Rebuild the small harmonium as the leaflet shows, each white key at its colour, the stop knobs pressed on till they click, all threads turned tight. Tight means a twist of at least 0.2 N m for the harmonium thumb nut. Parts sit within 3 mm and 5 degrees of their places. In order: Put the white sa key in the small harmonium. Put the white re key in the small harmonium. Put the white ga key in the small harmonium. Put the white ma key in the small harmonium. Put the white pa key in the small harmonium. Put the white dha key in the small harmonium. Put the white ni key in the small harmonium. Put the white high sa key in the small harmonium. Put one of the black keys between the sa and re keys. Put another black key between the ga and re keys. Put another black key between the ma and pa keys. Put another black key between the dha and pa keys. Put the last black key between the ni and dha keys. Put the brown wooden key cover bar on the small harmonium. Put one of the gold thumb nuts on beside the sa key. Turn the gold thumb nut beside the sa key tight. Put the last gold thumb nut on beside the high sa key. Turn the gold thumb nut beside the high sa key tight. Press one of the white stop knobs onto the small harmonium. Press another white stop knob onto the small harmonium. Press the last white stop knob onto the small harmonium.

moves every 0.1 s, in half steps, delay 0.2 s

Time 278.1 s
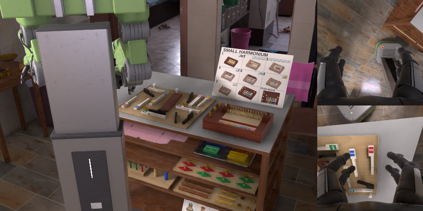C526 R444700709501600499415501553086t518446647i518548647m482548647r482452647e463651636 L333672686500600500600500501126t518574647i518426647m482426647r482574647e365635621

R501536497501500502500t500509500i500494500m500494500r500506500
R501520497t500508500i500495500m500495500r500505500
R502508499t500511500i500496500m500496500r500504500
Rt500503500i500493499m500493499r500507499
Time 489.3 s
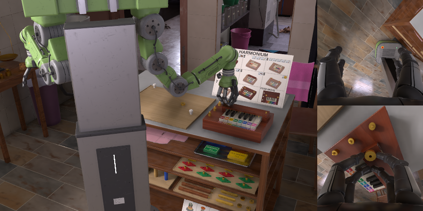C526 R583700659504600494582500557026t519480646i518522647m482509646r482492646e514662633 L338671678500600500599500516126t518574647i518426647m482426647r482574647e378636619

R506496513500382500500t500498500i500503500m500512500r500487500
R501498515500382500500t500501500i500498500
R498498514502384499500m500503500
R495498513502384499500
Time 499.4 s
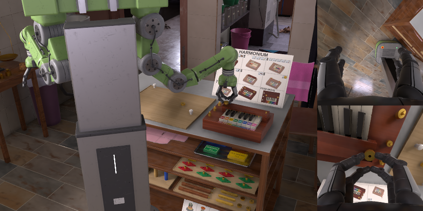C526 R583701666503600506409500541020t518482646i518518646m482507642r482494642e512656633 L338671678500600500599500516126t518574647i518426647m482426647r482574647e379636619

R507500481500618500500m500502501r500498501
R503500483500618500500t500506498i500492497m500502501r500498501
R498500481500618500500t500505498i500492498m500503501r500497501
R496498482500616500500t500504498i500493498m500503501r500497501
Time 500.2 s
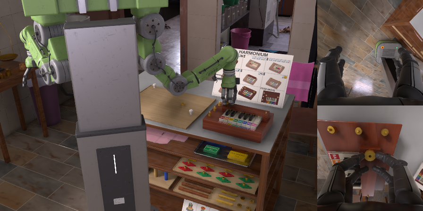C526 R584701660506600496556500583022t518481646i518519647m482512644r482489644e513660633 L338671678500600500599500516126t518574647i518426647m482426647r482574647e379636619

R483498492500618500500i499486495m500494498r500506497
R482500495500612500500i499486495r500504498
R486498498500592500500t500507498i499488496m500499500r500501500
R488498499500568500500i499489497m500501501r500499501
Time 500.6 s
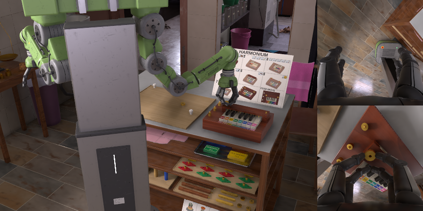C526 R581701658501600493599500511021t519482646i518519646m482508643r482493642e513661633 L338671678500600500599500516126t518574647i518426647m482426647r482574647e379636619

R493500499500536500500t500506498i499490497m500502501r500498501
Rt500505498i499491497m500503501r500498501
R499498498t500504499i499492498m500504501r500497501
R499498498501500502500i499493498m500504501r500497501
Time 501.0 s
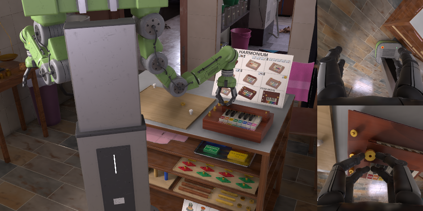C526 R579701658498600493595499470021t519482646i518519647m482508643r482492643e513662633 L338671678500600500599500516126t518574647i518426647m482426647r482574647e379636619

Rt500504499i499493498r500497501
Ri499493498
R499500498500496500500t500503499i499494498r500499500
R501500497500476500500t500501500i500498500m500499500r500501500
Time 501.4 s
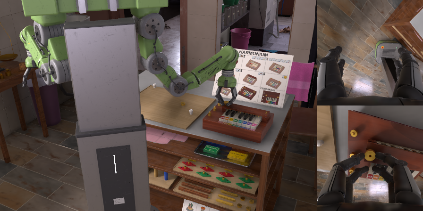C526 R579701658498600494595500470022t519482647i518519647m482512644r482489644e514662633 L338671678500600500599500516126t518574647i518426647m482426647r482574647e379636619

R505498497500450500500t500499500i500501500m500499500r500501500
R510498498500420500500t500498500i500501500m500501500r500499500
R513496500500396500500t500498500i500502500m500503500r500498500
R515496504500384500500t500497500i500502500m500504500r500497500
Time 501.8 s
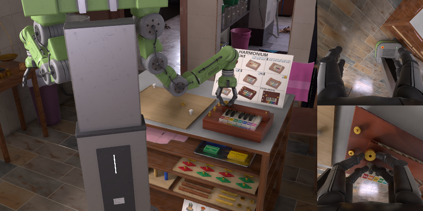C526 R580701658499600493599500487023t519481647i518520647m482512644r482489644e514661633 L338671678500600500599500516126t518574647i518426647m482426647r482574647e379636619

R512498507500382500500t500496500i500504500m500507501r500493501
R511498508502382499500t500497500i500503500m500508502r500491502
R509498509502384499500i500501500m500507502r500492502
R506498513500384500500m500505501r500494501
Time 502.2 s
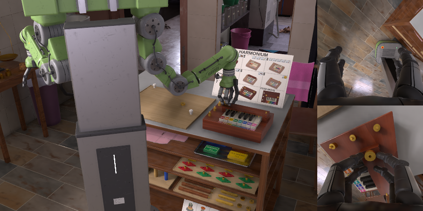C526 R584700659504600495570501571031t519477647i518524647m482517645r482484645e513660633 L338671678500600500599500516126t518574647i518426647m482426647r482574647e379636619

R502498514500384500500
R498498514502382499500m500502500
R493498514502382499500r500499500
R491498513500384500500
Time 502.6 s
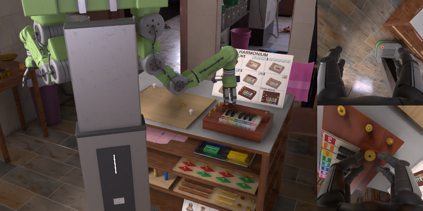C526 R585700663506600500491500600032t519476647i518524647m482523646r482477646e513659633 L338671678500600500599500516126t518574647i518426647m482426647r482574647e379636619

R490498511500384500500
R486500507500382500500
R485498505502382499500
R483498501502384499500
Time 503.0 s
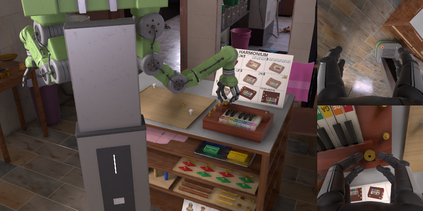C526 R583700666504600505418500558032t519476647i518524647m482524646r482477646e513658633 L338671678500600500599500516126t518574647i518426647m482426647r482574647e379636619

R484498499500384500500
R482500495500382500500
R483498492500382500500
R485500487500384500500
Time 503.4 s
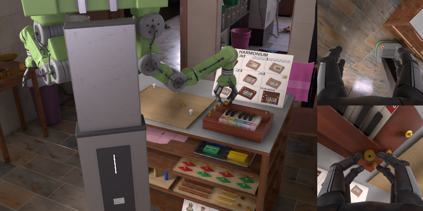C526 R580700667498600506403500475032t519476647i518524647m482524646r482477646e512655632 L338671678500600500599500516126t518574647i518426647m482426647r482574647e379636619

R489500485500388500500
R491500486500406500500
R495500489500432500500
R497500493500464500500
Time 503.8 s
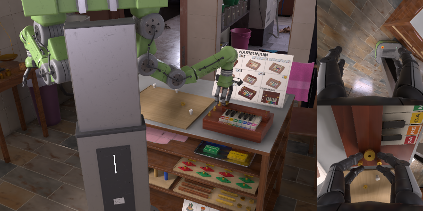C526 R577701664494600503453500412032t519476647i518524647m482524646r482477646e511651632 L338671678500600500599500516126t518574647i518426647m482426647r482574647e379636619

R498498496500488500500
hold
hold
R502498499t500503499i500496499m500498500r500502500
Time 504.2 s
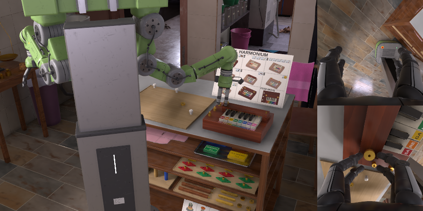C526 R576701663493600501475500403032t519476647i518524647m482524646r482477646e511650632 L338671678500600500599500516126t518574647i518426647m482426647r482574647e379636619

Rt500506499i500494499m500496500r500504500
R499498498500502500500t500505500m500496500
R499500498500506500500t500504500i500496500m500496500r500504500
R500500500502526499500i500495499m500495499r500504499
R502498504502550499500t500511496i500483494m500484494r500516494e499502498 Le500502500
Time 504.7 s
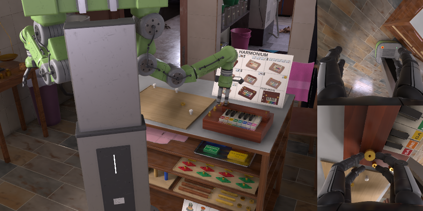C526 R576701663493600501474499403023t519480647i518520646m482520646r482480646e511650632 L338671678500600500599500516126t518574647i518426647m482426647r482574647e379636619

R505500506500580500500t500519492i500472487m500474488r500526488
R509500509500604500500t500518492i500475488m500479490r500521490
R512498507500614500500t500518493i500477490m500490496r500511496
R514498507500616500500t500515494i500481492m500494498r500506498
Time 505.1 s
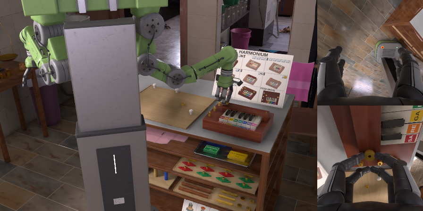C526 R577701665495600504435500424019t519481646i518517646m482506641r482494641e511651632 L338672678500600500599500516126t518574647i518426647m482426647r482574647e378636619

R514498502500618500500t500513496i500483494m500496500r500504500
R515498499500618500500t500511497i500485495m500498500r500502500
R515498495500618500500t500510497i500487496m500499500r500501500
R514500491500616500500t500508497i500489496m500502500r500498500
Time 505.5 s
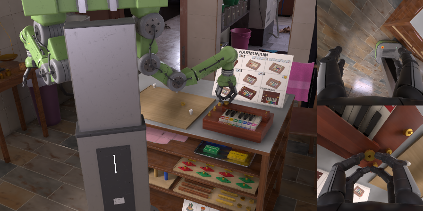C526 R581701667500600507400500500020t518482646i518517646m482506642r482494642e512655632 L338671678500600500599500516126t518574647i518426647m482426647r482574647e378636619

R512500488500616500500t500506498i500492498m500504502r500496502
R511500486500618500500t500505498i500493498m500506502r500494502
R508500483500618500500t500504498i500494498m500506502r500494502
R505500482500618500500t500503499i500495499m500505502r500495502
